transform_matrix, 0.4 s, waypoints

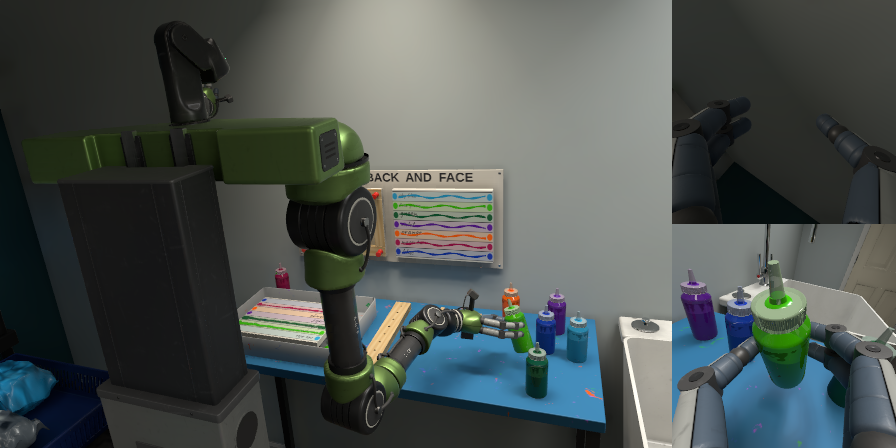R 550 -484 116, 25 -96 -14, -93 -27 24, 42, tips 0 -30 146, 12 28 146, -12 29 146. L 758 465 775, 80 29 53, 50 18 -85, 65, tips 0 41 145, 12 -41 146, -12 -41 146. Base. Camera -678 -573 805, 87 39 -30, 38 -92 -10
right matrix: 0.272 -0.931 0.245 0.550 -0.070 -0.273 -0.959 -0.484 0.960 0.244 -0.139 0.116; gripper: 0.042; thumb: 0.000 -0.030 0.146; index: 0.012 0.028 0.146; middle: -0.012 0.029 0.146
left matrix: 0.339 0.499 0.798 0.758 -0.941 0.182 0.286 0.465 -0.002 -0.848 0.531 0.775; gripper: 0.065; thumb: 0.000 0.041 0.145; index: 0.012 -0.041 0.146; middle: -0.012 -0.041 0.146
base: 0.000 0.000 0.000

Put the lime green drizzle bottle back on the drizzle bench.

right matrix: 0.095 -0.983 0.156 0.551 -0.328 -0.179 -0.928 -0.538 0.940 0.037 -0.339 0.078; gripper: 0.026; thumb: 0.000 -0.021 0.144; index: 0.012 0.023 0.145; middle: -0.012 0.022 0.145
left matrix: 0.340 0.494 0.800 0.758 -0.940 0.176 0.291 0.465 0.003 -0.852 0.524 0.775; gripper: 0.066; thumb: 0.000 0.042 0.145
